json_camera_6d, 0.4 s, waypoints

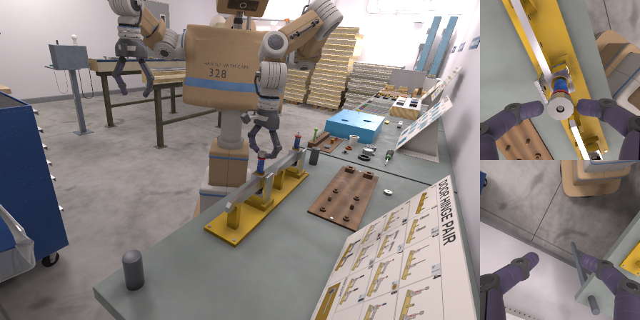R -323 -211 783, -8 90 42, 99 13 -9, 50, tips 0 -33 146, 0 33 147. L 67 -13 776, -8 90 42, -58 -38 72, 34, tips 0 26 130, 0 -25 131. Base. Camera 1311, 8 -90 -42
{"right": {"position": [-0.323, -0.211, 0.783], "rotation": [0.138, -0.409, 0.902, 0.987, 0.127, -0.093], "gripper": 0.050, "thumb": [0.000, -0.033, 0.146], "index": [0.000, 0.033, 0.147]}, "left": {"position": [0.067, -0.013, 0.776], "rotation": [-0.810, 0.188, -0.555, -0.581, -0.382, 0.719], "gripper": 0.034, "thumb": [0.000, 0.026, 0.130], "index": [0.000, -0.025, 0.131]}, "base": [0.000, 0.000, 0.000]}

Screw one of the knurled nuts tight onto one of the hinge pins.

{"right": {"position": [-0.323, -0.211, 0.783], "rotation": [0.131, -0.410, 0.903, 0.988, 0.126, -0.086], "gripper": 0.050, "thumb": [0.000, -0.034, 0.146], "index": [0.000, 0.033, 0.147]}, "left": {"position": [0.067, -0.012, 0.777], "rotation": [-0.091, 0.413, -0.906, -0.992, -0.114, 0.048], "gripper": 0.034, "thumb": [0.000, 0.026, 0.130], "index": [0.000, -0.026, 0.130]}, "base": [0.000, 0.000, 0.000]}
